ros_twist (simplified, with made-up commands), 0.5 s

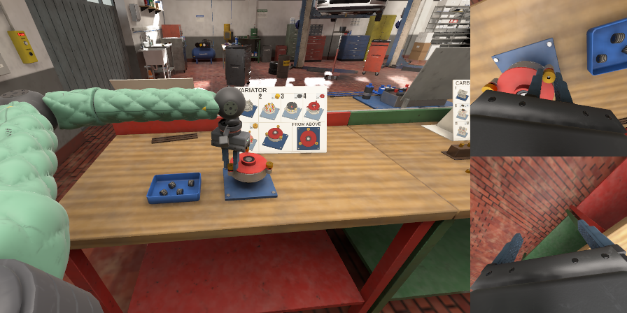R 660 -559 223, 0 0 -100, 0 100 0, 110. L 616 347 110, 0 0 -100, -13 99 0, 23. Head 31 32. Camera 137 45 503, 72 43 -54, 51 -86 0

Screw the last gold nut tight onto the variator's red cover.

right_twist: {linear: {x: 0.000, y: -0.001, z: 0.000}, angular: {x: 0.00, y: 0.00, z: 0.00}}
right_gripper: {position: 0.110}
left_twist: {linear: {x: 0.000, y: -0.001, z: 0.000}, angular: {x: 0.00, y: 0.00, z: -1.13}}
left_gripper: {position: 0.034}
head: {pan: 0.00, tilt: 0.00}
